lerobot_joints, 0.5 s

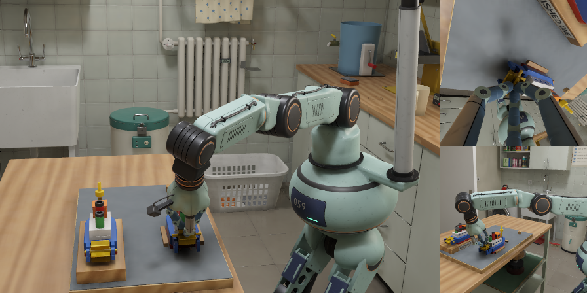R joints -21 69 18 -19 105 135, 597 162 96, -20 -36 -91, -39 -82 41, 0, tips 0 -9 147, 6 5 146, -5 5 147. Torso joints 273. Base. Camera 1234 1145 676, -56 -76 -31, -81 58 3
{"j1.pos": -21.0, "j2.pos": 68.8, "j3.pos": 17.6, "j4.pos": -18.8, "j5.pos": 104.8, "j6.pos": 134.9, "grip.pos": 0, "thumb_x.pos": 0.0, "thumb_y.pos": -9.2, "thumb_z.pos": 147.0, "index_x.pos": 5.7, "index_y.pos": 4.8, "index_z.pos": 146.2, "middle_x.pos": -5.5, "middle_y.pos": 4.6, "middle_z.pos": 146.5, "t1.pos": 273.4, "forward.pos": 0.0, "left.pos": 0.0, "turn_left.pos": 0.0}

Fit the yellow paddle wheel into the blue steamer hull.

{"j1.pos": -20.9, "j2.pos": 68.9, "j3.pos": 19.5, "j4.pos": -18.6, "j5.pos": 102.9, "j6.pos": 135.5, "grip.pos": 2, "thumb_x.pos": 0.0, "thumb_y.pos": 5.3, "thumb_z.pos": 139.5, "index_x.pos": -9.5, "index_y.pos": -4.9, "index_z.pos": 135.3, "middle_x.pos": 11.1, "middle_y.pos": -6.1, "middle_z.pos": 135.1, "t1.pos": 273.5, "forward.pos": 0.0, "left.pos": 0.0, "turn_left.pos": 0.0}
